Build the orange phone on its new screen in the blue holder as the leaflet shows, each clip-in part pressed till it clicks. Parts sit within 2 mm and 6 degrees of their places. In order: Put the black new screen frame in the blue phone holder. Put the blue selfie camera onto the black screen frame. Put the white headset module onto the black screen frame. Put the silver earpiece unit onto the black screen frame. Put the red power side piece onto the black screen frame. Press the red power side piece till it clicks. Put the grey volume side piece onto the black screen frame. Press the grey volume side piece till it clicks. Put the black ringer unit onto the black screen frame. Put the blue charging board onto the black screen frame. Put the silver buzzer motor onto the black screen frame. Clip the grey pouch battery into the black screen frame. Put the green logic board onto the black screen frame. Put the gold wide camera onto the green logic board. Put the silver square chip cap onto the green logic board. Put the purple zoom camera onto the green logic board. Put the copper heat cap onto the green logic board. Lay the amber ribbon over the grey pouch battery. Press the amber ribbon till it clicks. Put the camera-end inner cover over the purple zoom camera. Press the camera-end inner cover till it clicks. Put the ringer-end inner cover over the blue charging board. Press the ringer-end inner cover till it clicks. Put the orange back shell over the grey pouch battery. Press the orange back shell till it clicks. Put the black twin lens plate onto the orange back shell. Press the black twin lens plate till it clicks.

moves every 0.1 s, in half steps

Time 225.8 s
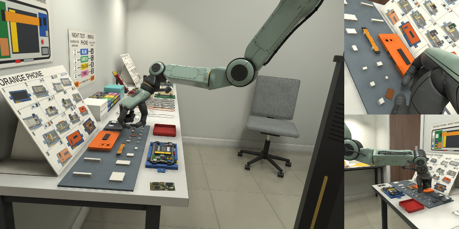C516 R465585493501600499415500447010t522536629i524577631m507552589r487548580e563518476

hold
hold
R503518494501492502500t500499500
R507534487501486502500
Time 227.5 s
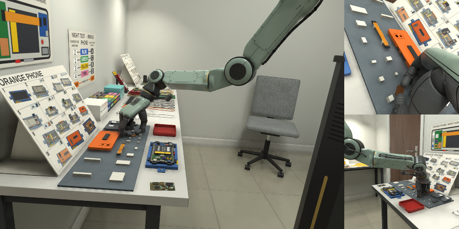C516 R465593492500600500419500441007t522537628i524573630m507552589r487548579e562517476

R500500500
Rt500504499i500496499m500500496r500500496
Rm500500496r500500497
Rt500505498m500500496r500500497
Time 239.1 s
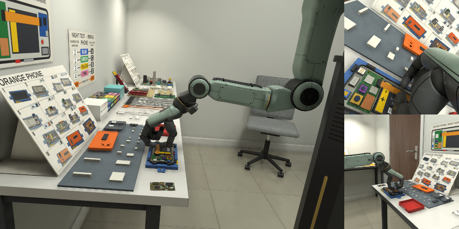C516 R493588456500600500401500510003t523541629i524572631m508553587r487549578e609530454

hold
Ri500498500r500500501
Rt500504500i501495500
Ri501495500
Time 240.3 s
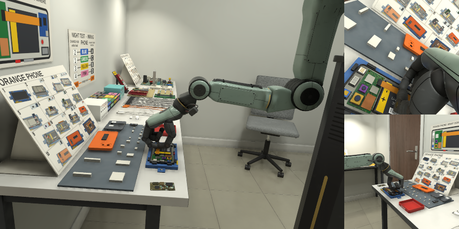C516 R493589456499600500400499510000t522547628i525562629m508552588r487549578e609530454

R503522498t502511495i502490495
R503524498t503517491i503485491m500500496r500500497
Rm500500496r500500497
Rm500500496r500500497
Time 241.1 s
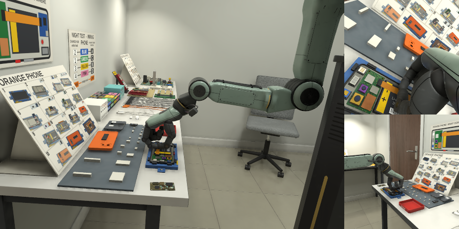C516 R492590456499600500400499510000t522548627i526561629m509553578r487549570e609530454

R504494500t501504499i500499500m500498505r500499506
R502484499t501497501i499507502m499500509r500499507
R500476500t501496501i499508501m499501506r500500507
R499468503t500496501m500501505
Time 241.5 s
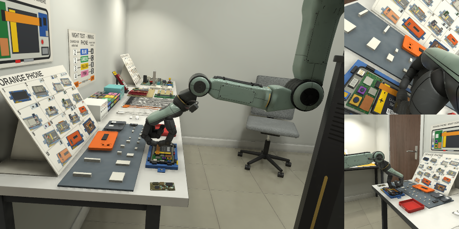C516 R493586456500600500400500510000t523545628i525568630m508552587r487548578e609530454

R494462506
R488462511500494500500m500500502
R482468517499488498500m500500502
R478470522499486498500
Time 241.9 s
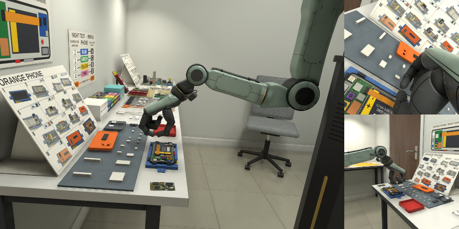C516 R490578459500600500400500504000t522544629i525569630m508552589r487549580e606530454

R480474522500486500500
R489484513
hold
R500500500
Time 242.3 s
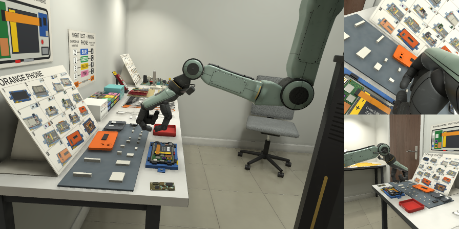C516 R488575461500600500400500499000t522544629i525569630m508552590r487549580e602530455

hold
Ri500500501
Rt500496505i498505507
Rt500482516i496522518
Rt499461520i495542518
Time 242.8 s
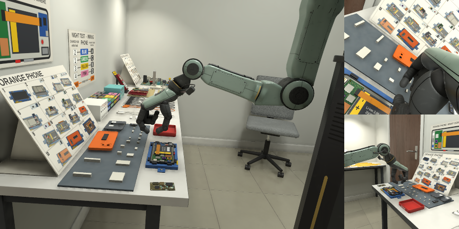C516 R488575461500600500400500499017t522532640i521584645m508552590r487549580e602530455

Rt499456514i497543510
Rt500466504i500528501
Rt499481498i501514497
Rt498491497
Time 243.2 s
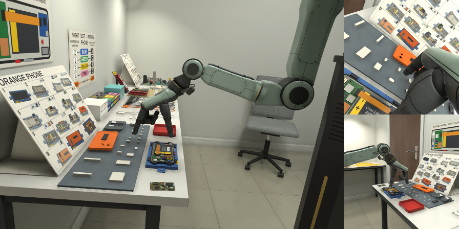C516 R488575461500600500400500499078t521490649i520623649m508552590r487549580e602530455

hold
hold
hold
R490500510t500504502i499492502
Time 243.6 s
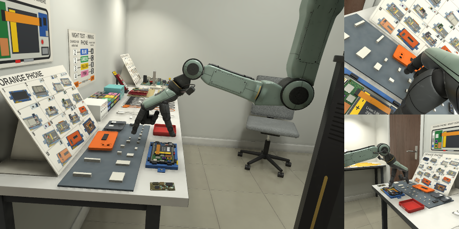C516 R488575461500600500400500499083t519487647i520625648m508552590r487549580e602530455

R478500522t500508502i499488502
R461500538t500510501i500487501
R449502552t500510500i500489500
R441500558i500490500
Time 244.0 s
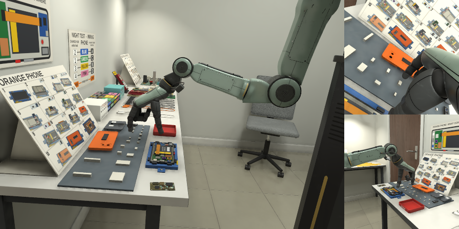C516 R478576471500600500400500499061t519500651i519608650m508552590r487549580e593529457

R440500561t500505499i500490500
R440498561t500503499i500496500
R440498561t500506500i500496500
R440498561t500509500
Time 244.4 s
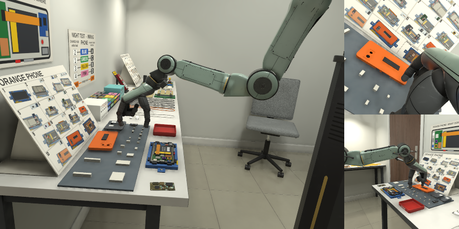C516 R465575484501600499400501499052t519506649i519600650m508552590r487549580e578525463

R440500561t500501500i500497500m500500499
R440500561t501513500i502484499m500500497r500500498
R440500561t500500499i500500499m499500500r500500501
R440502561t500502500i500504500m500500501r500500501
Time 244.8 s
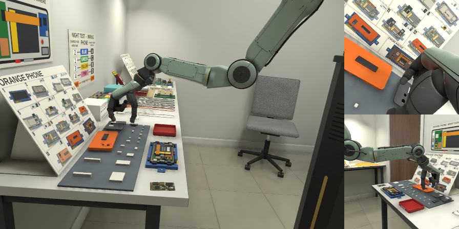C516 R451576498501600499400501499041t520513649i520593650m508552589r487548579e563518471

R444504559t500501499i499507500r500500501
R454506549t500501500i500503500
R467506532i500501500
R485504515
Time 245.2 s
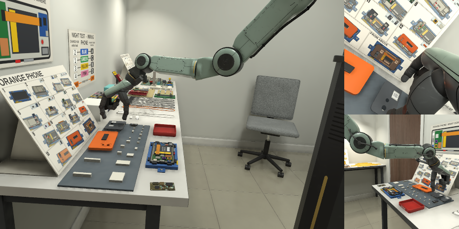C516 R442577507501600500400501499044t520513649i520599650m508552590r487549580e551510478

R497502504
R500500500
R499500498502500499500t500502500i500498500
Rt500506500i500494500m500500499r500500499
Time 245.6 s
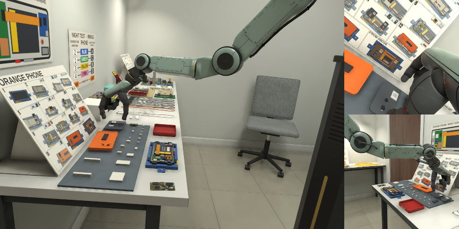C516 R442577507501600500400501499043t520513649i520598650m508552590r487549580e550509479

R500500500500500500500t500502500i500499500m499500500r499500500
Rr500499500
Ri500502500r500500501
hold
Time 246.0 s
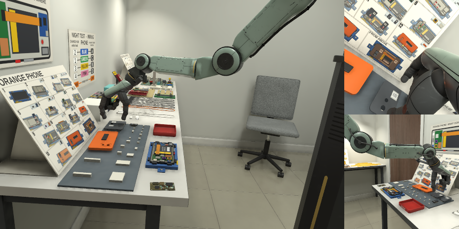C516 R442577507501600500400501499041t520515649i520597650m507552590r486548580e550509479

Rm501500500
R499502498
R501516493
R501532490500502500500r500500499
R502534492
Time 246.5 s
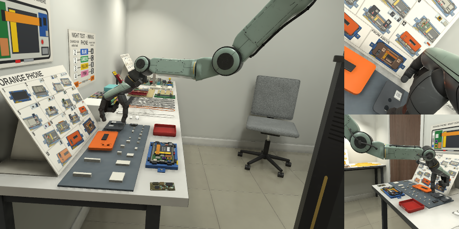C516 R442581506501600500400501499041t520515649i520597650m508552590r486548580e550509478

R499524498
R500516500
R501512502
R501508502
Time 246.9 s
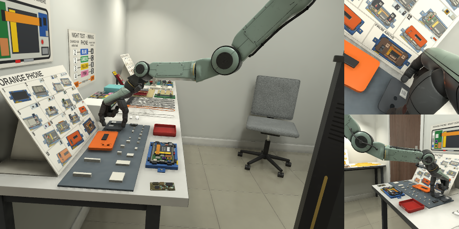C516 R442585506501600500400501500041t520515649i520597650m508552590r486548579e549508478

R500502500
hold
Rt500502500i500498500
Rt500505500i500495500
hold
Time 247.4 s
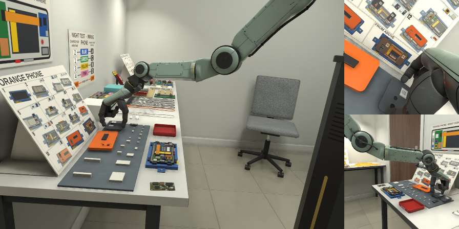C516 R442585506501600500400501500040t520515649i520596650m508552590r486548579e549508478

Ri500501500
Rt500504500i500502500
Rt500504500
Rt500504500
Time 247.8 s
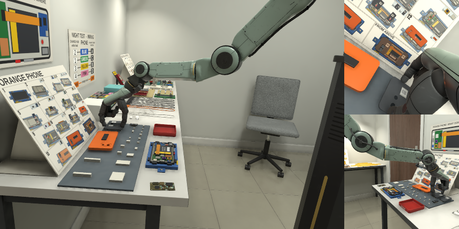C516 R442585506501600500400501500037t519519649i519597650m508552590r486548579e549508478

Rt500504500
Rt500504500
Rt500504500
Rt500501500i500499500
Rt500504499i500495500m500500499r500500499
Rt501508499i501491500m500500496r500500496
Rt501510498i501489499
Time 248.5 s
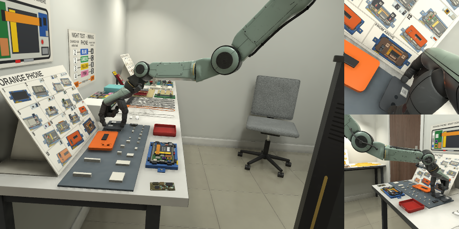C516 R442585506501600500400501500035t519520649i519596650m508552588r486548578e549508478

Rm500500496r500500496
Rm500500496r500500497
R500504500m500500496r500500497
Rm500500496r500501497
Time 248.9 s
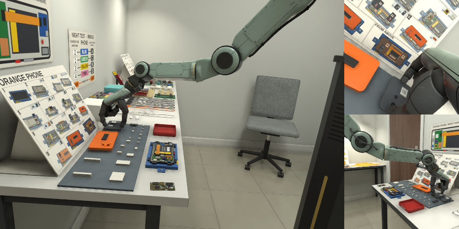C516 R442585506500600500400500500034t520520648i520594650m508552583r487549573e549509478

hold
R500502500m500500496r500501497
R500496500
R501490497m500501497r500501497
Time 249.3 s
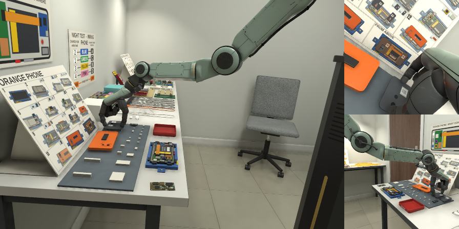C516 R442585506501600500400501500034t520520648i520594650m508552578r486550570e549509478

R509484488
R521480477
R537482456m500501499r500501499
R548486439
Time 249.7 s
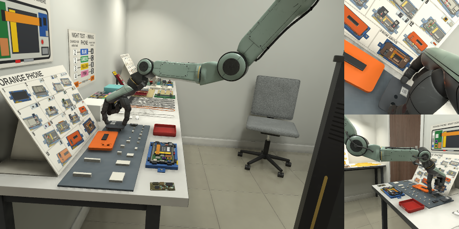C516 R447581500500600500400500500035t520520648i520594650m508554576r486551568e556514474

R555490430
R558492428
R560496427
R558498428
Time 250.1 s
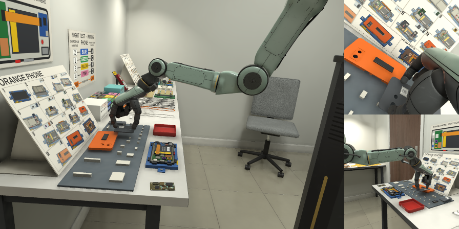C516 R459579485500600501400500500035t520520648i520594650m508554576r486551567e572523464

R558498428
R558498428
R558500428
R558500428
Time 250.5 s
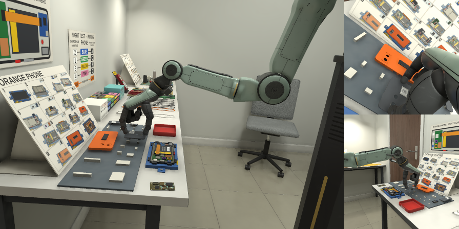C516 R472579469500600501400500500035t520520648i520594650m508554576r486551567e587528458

R558500428
R558502428
R558504428
R557504429
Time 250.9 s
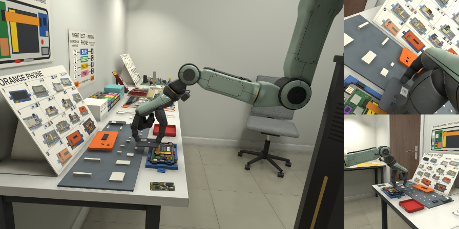C516 R486579453500600501400500500035t520520648i520594650m508554576r486551567e601530454

R554506433
R549508440
R537508456
R523508471
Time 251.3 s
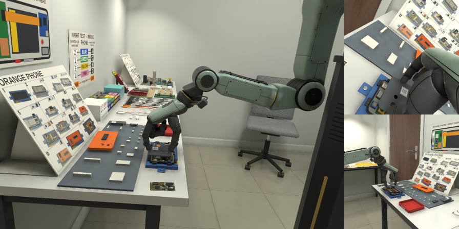C516 R496580440500600501400500500035t520520648i520594650m508554576r486551567e611530455

R511506487
hold
hold
R502506503487498501500
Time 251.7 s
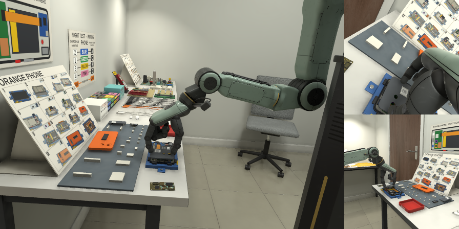C516 R498581438501600500400501500035t520520648i520594650m508554576r486551567e613529455

R503512505477498504500
R501512506484500504500
R499510503
R500508500
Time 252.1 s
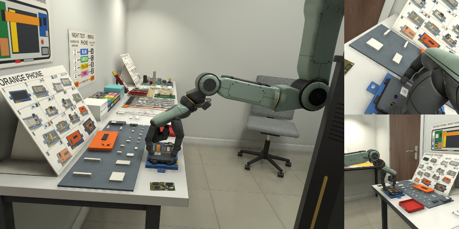C516 R498583439499599489400499499035t520520648i520594650m508554576r486551567e615529454

R500508500t500510499
Rt500506500i501495500m500499503r500499503
R500504500t500500501i500499500m500498508r500499506
Rt500495500i500502500m500500509r500496509
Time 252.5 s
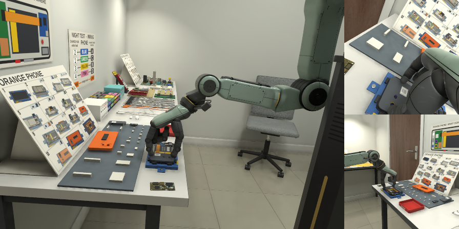C516 R498584439498599489400498499034t520521649i520594650m508553579r486550570e615529454

Ri500503500m500500507r500497508
Rt500494500m500500507r500499506
Rt500494500i500503500
hold
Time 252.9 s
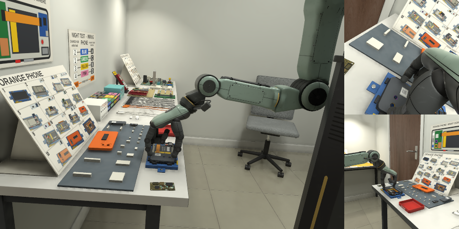C516 R498584439498599489400498499039t520516648i520597650m508552589r486548579e615529454

R502502499t499496500i499501500
R502494499
R504486500502500499500
R519486501506500494500t500501500i500499500
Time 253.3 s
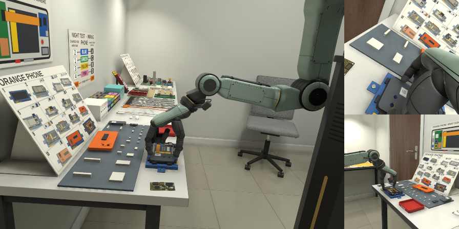C516 R498583439499599490400499499044t519513648i519598650m508553590r486548579e615529455

R535492501510500490500t500502500
R541496500514500488500
R539496501514500488500t500502500
R523496501508500493500
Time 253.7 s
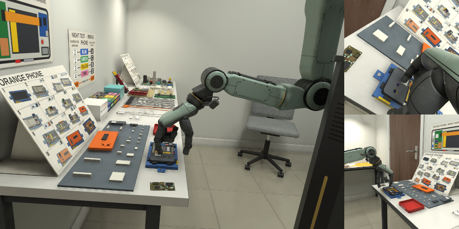C516 R507581439507600499400507500041t519515648i519597650m508553590r486548579e618529456

hold
hold
hold
R500506500
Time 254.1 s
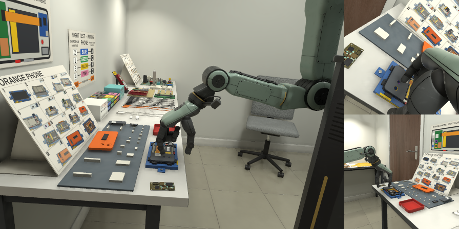C516 R508581439508600500400508500041t519515648i519597650m508553590r486548579e618529456

R500510500
R500510500
R500510500
R503512501
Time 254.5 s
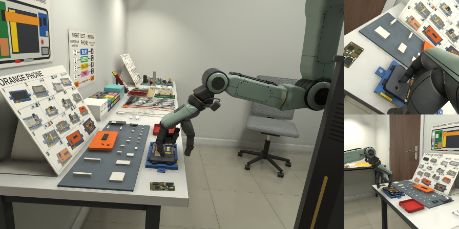C516 R508583439507600500400507500040t519515648i519596650m508553590r486548579e619529456

R504518500
R504522500i501501500
R505524502i501502501
R505524502
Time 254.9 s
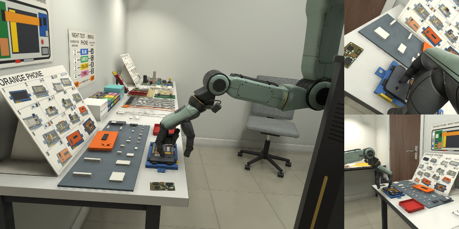C516 R507583439505600500400505500040t519515648i519595649m508553590r486548579e619529456

hold
Ri501503501
Ri501504501
R507520501
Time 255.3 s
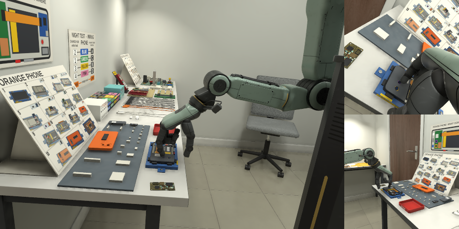C516 R507583439504600500400504500039t519516648i519595650m508553590r486548579e620529456

R506508499i501505501
R504492500
R500482500
R495476503t500499500
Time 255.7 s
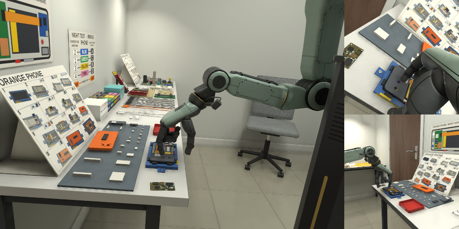C516 R508581439507600500400507500041t519516648i520599651m508553590r486548579e619529456

R486480519i499498499
R470488537
R455492555500500500500
R445494570501500502500
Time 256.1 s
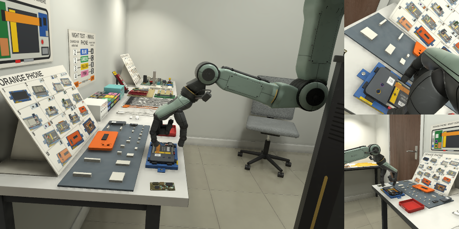C516 R500578449507600500400507499041t519515648i519597650m508553590r486548579e613530454

R442494576
R442494576501500502500
R442496576502500503500
R441496574502500503500
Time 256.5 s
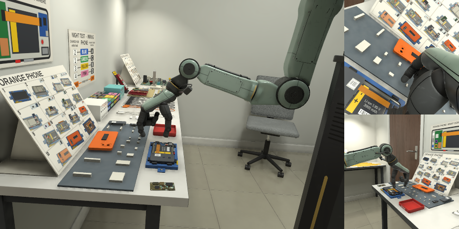C516 R487577466506600500400506499041t519515648i519597650m508553590r486548579e599529455

R441496574
R442498576501500502500
R442498576502500503500
R441496574
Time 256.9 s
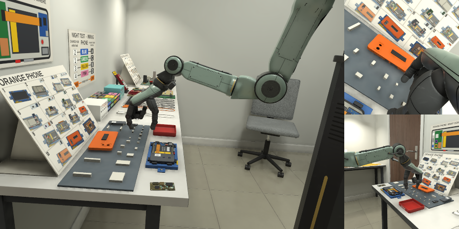C516 R474577483505600500400505499041t519515648i519597650m508553590r486548579e584527461

R441496574
R441498574499500503500
R441498574500500504500
R442498576
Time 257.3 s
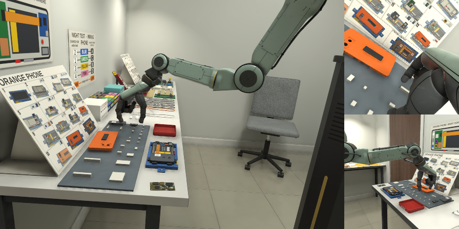C516 R460576500504600499400504499041t519515648i519597650m508553590r486548579e569521470

R444500575
R443500573502500503500
R445500570
R449502565
